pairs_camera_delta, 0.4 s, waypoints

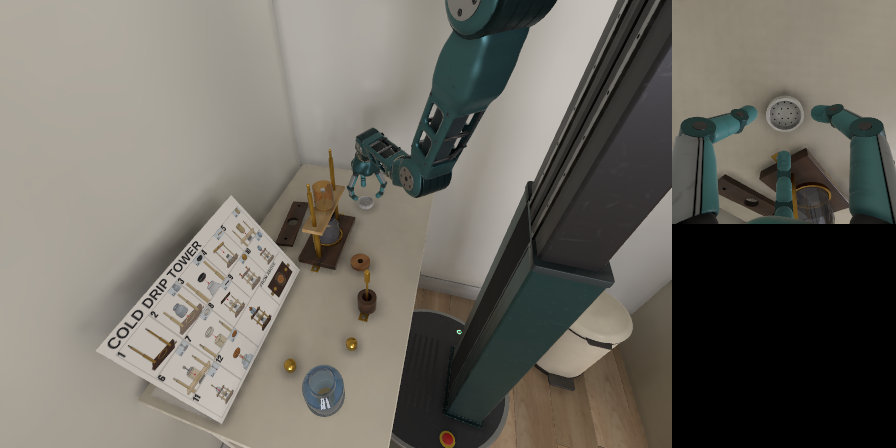R 103 -114 1097, 7 71 70, 10 69 -72, 72, tips 0 -44 153, 39 22 153, -38 22 152. Base. Camera 1474, -7 -71 -70

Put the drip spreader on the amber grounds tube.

position x=+2 y=+27 z=+24 rotation rx=+0.1 ry=+0.0 rz=+0.0 grip=-1 thumb thumb_x=+0 thumb_y=+1 thumb_z=+0 index index_x=-1 index_y=-1 index_z=+0 middle middle_x=+1 middle_y=-1 middle_z=+0 | base forward=+0 left=+0 turn_left=+0.0
